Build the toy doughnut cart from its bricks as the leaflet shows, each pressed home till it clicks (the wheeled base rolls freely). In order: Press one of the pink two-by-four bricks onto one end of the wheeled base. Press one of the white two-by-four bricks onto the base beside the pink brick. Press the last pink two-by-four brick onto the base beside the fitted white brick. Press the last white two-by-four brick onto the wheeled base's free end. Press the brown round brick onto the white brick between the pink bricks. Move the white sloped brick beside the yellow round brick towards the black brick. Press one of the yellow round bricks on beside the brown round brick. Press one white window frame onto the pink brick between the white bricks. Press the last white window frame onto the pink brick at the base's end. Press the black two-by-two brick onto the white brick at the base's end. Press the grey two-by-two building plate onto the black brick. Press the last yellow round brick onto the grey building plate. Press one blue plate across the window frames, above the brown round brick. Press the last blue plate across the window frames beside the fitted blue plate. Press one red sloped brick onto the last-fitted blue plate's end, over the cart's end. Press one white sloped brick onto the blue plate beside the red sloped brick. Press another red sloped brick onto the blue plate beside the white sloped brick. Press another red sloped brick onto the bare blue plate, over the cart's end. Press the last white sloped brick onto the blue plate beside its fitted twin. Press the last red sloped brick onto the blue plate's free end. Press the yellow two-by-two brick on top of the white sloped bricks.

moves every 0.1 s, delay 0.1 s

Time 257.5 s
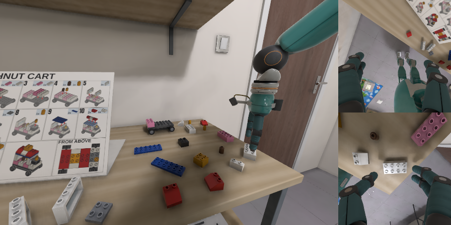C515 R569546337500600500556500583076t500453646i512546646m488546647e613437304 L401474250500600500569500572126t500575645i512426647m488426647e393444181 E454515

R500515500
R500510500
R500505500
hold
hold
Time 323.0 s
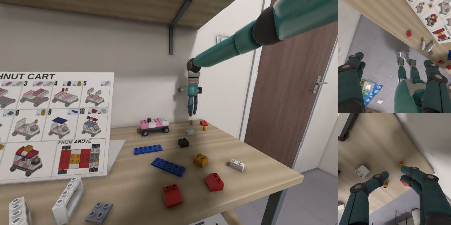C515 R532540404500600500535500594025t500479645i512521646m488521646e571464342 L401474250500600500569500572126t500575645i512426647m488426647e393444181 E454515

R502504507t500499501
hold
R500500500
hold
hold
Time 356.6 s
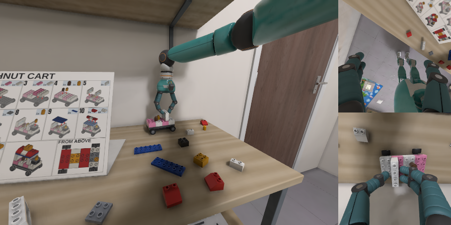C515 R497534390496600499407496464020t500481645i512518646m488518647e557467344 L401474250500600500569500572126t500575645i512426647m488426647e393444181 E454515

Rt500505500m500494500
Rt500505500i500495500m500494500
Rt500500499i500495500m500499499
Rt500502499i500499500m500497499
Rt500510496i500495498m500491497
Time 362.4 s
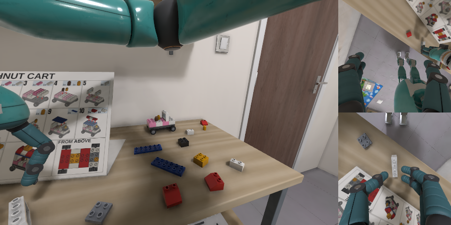C515 R441537286500600500440500420028t500477645i512522646m488522647e502470328 L401474250500600500569500572126t500575645i512426647m488426647e393444181 E454515

R500509500
R500518501
R500522501
R500520500
R500515500
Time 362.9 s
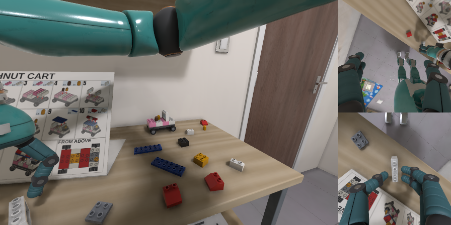C515 R441544287500600500440500420028t500477645i512522646m488522647e502474328 L401474250500600500569500572126t500575645i512426647m488426647e393444181 E454515

R500510499
R500505500
hold
hold
Rt500503500i500496500m500495499
Rm500494499
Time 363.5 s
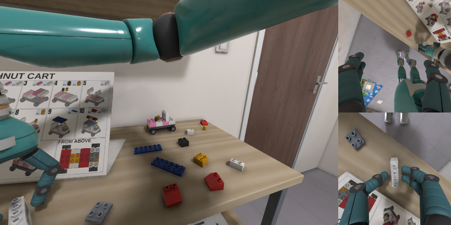C515 R441548287500600500440500420028t500478645i512522646m488522647e502477327 L401474250500600500569500572126t500575645i512426647m488426647e393444181 E454515

Rt500504501i500495500m500494500
Rt500504500i500495500m500496500
Rt500504500i500495500m500496500
Rt500505500i500495500m500495500
Rt500504500i500495500m500495500
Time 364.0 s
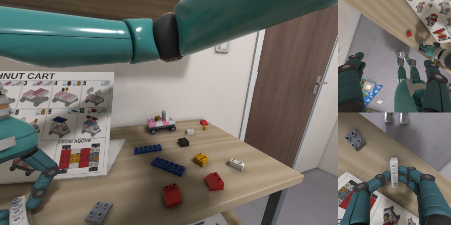C515 R441548287500600500440500420015t500483645i512515646m488515646e502477328 L401474250500600500569500572126t500575645i512426647m488426647e393444181 E454515

Rt500499500i500499500m500499500
Rt500508496i500494497m500494497
Rt500516493i500488495m500488495
Rt500522489i500484493m500484493
hold
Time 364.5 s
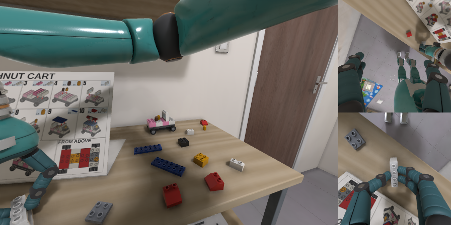C515 R441548287500600500440500420011t500485645i512513646m488513646e502477328 L401474250500600500569500572126t500575645i512426647m488426647e393444181 E454515

Ri500484493m500484493
hold
Rt500520491
R500498500
R501487500
R503474502e503481504
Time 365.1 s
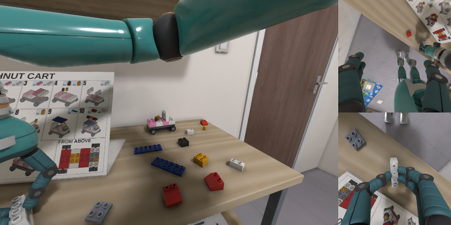C515 R441547287500600500440500420010t500486644i512513646m488513646e502477328 L401474250500600500569500572126t500575645i512426647m488426647e393444181 E454515

R513463508500502500500
R525460517500503500500
R537465524500504500500
R545471529500506500500
R549478532499507500500
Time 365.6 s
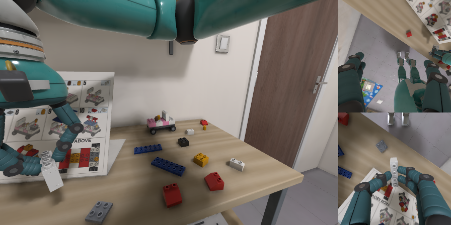C515 R454528295499600500436500423010t500486645i512513646m488513646e513465335 L401474250500600500569499572126t500575645i512426647m488426647e393444181 E454515

R549482534499507500500e561484518
R546486537500507500500e561485512
R542488541500508500500e560488506
R535492548500508500500
R526495554499508500500
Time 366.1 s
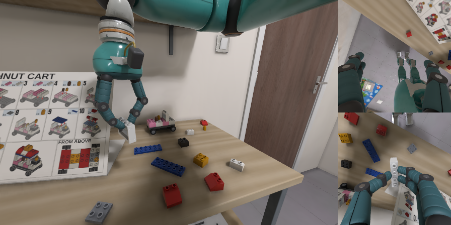C515 R479520315498600500425498433010t500486645i512513646m488513646e546458344 L401474250500600500569499572126t500575645i512426647m488426647e393445181 E454515

R515500558499509500500
R505503561500509500500
R497507560500509500500
R491510559500509500500
R485515558500508500500e479509503
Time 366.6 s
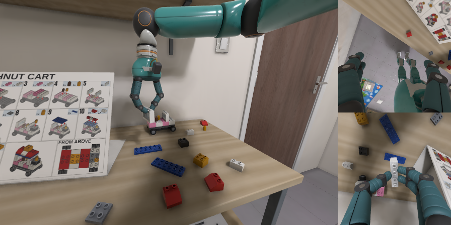C515 R484521348497600498415496447010t500486645i512513646m488513646e560459343 L401474250500600500569500572126t500575645i512426647m488426647e393444181 E454515

R480519553501507500500
R473525538501507500500
R472527524501507501500
R489509528501506501500
R508489538501505501500
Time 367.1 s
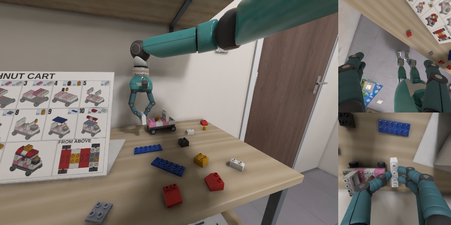C515 R472532370496600498409496459010t500486645i512513646m488513646e545466344 L401474250500600500569500572126t500575645i512426647m488426647e393444181 E454515

R514492533500504501500
R510506520500502500500
R504509509
hold
R500501500
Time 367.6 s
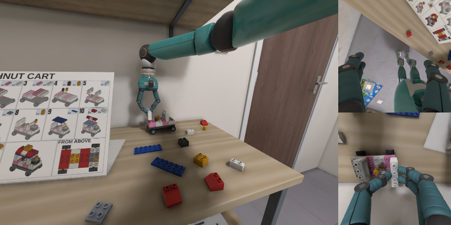C515 R477531382496600498407495463010t500486645i512513646m488513646e543468344 L401474250500600500569500572126t500575645i512426647m488426647e393444181 E454515

hold
hold
hold
R501503500
R502506500
R502506500
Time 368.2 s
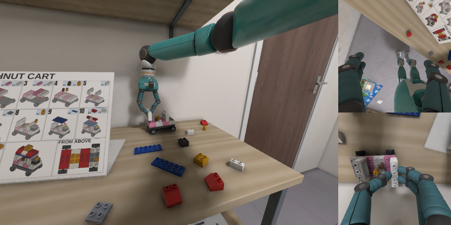C515 R478532382496600498407495463010t500486645i512513646m488513646e543468344 L401474250500600500569500572126t500575645i512426647m488426647e393444181 E454515

R501504500t500519491m500483492
R500503500
R500503500
hold
hold
